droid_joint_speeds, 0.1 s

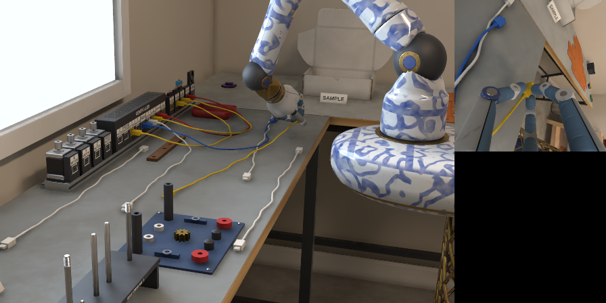R joints 22 45 8 118 105 -64 41, 364 -292 56, -31 -76 -57, -91 6 41, 13, tips 0 -16 146, 9 5 145, -14 9 146. Torso joints 583. Base. Camera 70 1492 527, 26 -92 -31, -96 -27 2

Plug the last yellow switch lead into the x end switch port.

[-0.05, 0.01, -0.01, 0.01, -0.07, -0.04, 0.02, 1.00, 0.000, 0.011, -0.005, 0.000, 0.000, 0.000, 0.011, -0.006, -0.007, 0.000, 0.000, 0.000, 0.00]
